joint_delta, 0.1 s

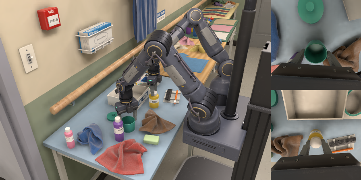R joints -22 44 18 100 -35 57 50, 407 19 103, 0 -1 -100, 18 -98 1, 39. L joints 2 29 -9 110 -24 40 -21, 427 274 54, 0 0 -100, -50 -87 0, 75. Torso joints 451. Base. Camera -179 1089 830, 48 -72 -50, -84 -54 -4

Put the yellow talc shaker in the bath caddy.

R498483508491513524492495 L499501499502498497502497 B500500500
